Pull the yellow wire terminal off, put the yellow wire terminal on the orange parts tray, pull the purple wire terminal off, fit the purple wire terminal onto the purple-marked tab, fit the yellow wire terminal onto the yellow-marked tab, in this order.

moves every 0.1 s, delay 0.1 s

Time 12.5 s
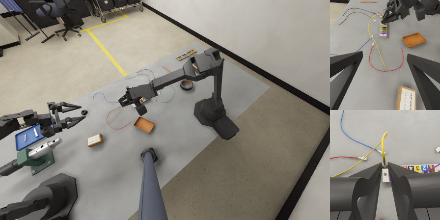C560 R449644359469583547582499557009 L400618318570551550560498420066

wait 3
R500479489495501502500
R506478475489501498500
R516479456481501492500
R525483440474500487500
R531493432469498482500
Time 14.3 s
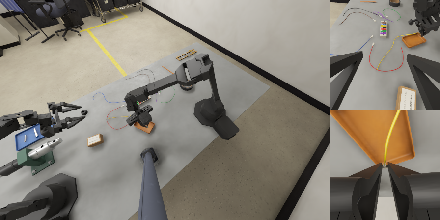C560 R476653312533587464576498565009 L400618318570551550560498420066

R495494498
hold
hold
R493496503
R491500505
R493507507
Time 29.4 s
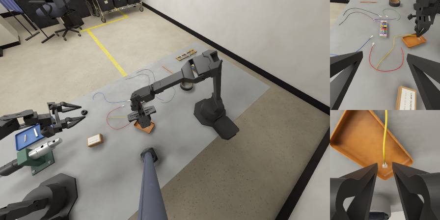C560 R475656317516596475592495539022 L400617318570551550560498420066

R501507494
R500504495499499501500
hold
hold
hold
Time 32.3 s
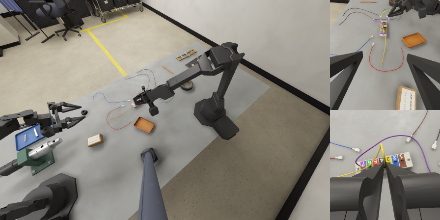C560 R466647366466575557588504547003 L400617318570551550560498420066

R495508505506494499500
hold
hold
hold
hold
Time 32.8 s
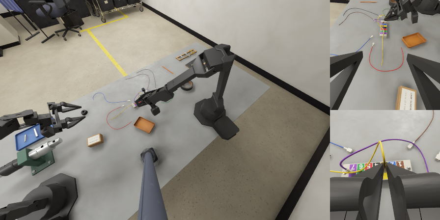C560 R465652369463571560584497554003 L400617318570551550560498420066

R495495503500501503500
R491494506501502504500
R490494507
R490493508
R492493506
hold
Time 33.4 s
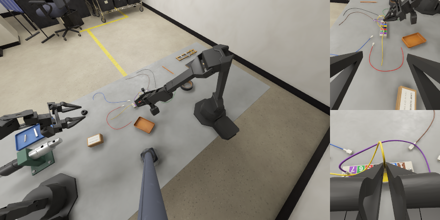C560 R464653370463570561585498553003 L400617318570551550560498420066

hold
hold
R495495502
R495497501499501502500
R495498501
hold
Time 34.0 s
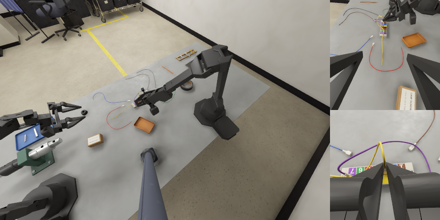C560 R464653370463570562585498553003 L400617318570551550560498420066

hold
hold
R499501501499501501500
R504508499499501499500
R510517498498502497500
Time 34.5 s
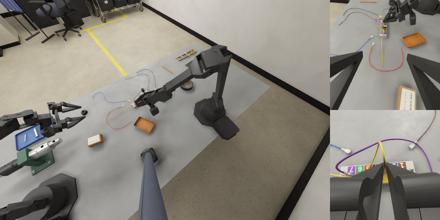C560 R464654370464570561585498552003 L400617318570551550560498420066

R515526498498502494500
R518533497498502492500
R520538497498502491500
R520538497
R518532498
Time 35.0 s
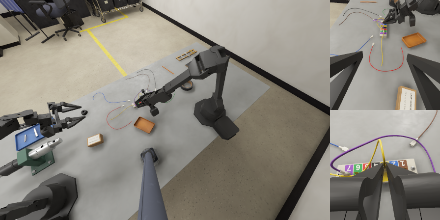C560 R464656370464570562585498552003 L400617318570551550560498420066

R508513498498501497500
R497492499499500502500
R492480500500500505500
R489472501501499507500
R488470501501499508500
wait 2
R492479500501500506500
R495487500501500504511
R496489500
R496490499500500503500
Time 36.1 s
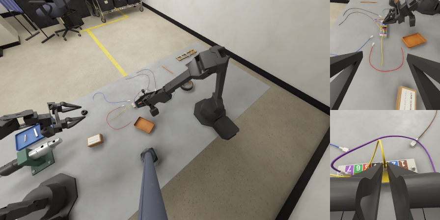C560 R464656370464570562586499552010 L400617318570551550560498420066

hold
hold
hold
R502482492500498504500
R508473486500497506500
R515457487500497509500
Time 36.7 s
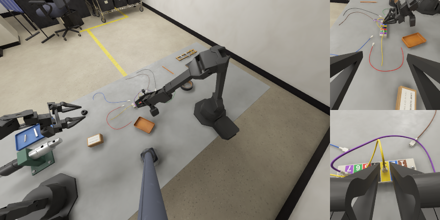C560 R465655370463570562586499552014 L400617318570551550560498420066

R519446495500499512500
R521443516500504513500
R520446535501509514540
R517450554501514513540
R514453565501517513540
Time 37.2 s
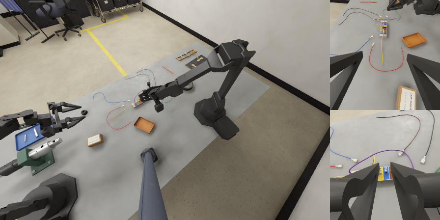C560 R472639372456565562586510549021 L400617318570551550560498420066

R511462570502518511534
R507469568502518509500
R505475557502515507500
R503481544502511506500
R501486528501507504500
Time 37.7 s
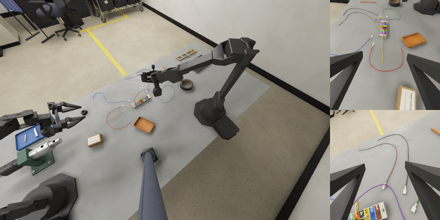C560 R477630397466560572594519528060 L400617318570551550560498420066

R498488516
hold
R496491505
hold
hold
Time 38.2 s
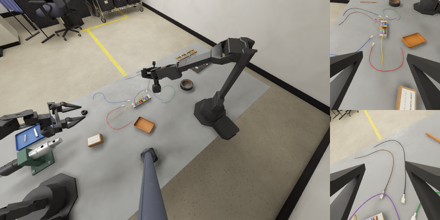C560 R478629402469560574595520524060 L400617318570551550560498420066

hold
hold
hold
hold
hold
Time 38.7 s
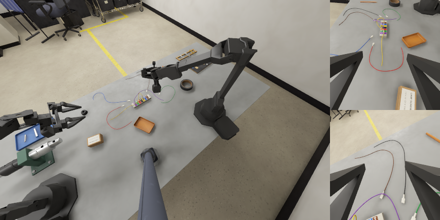C560 R478629402469560574595520524060 L400617318570551550560498420066

done
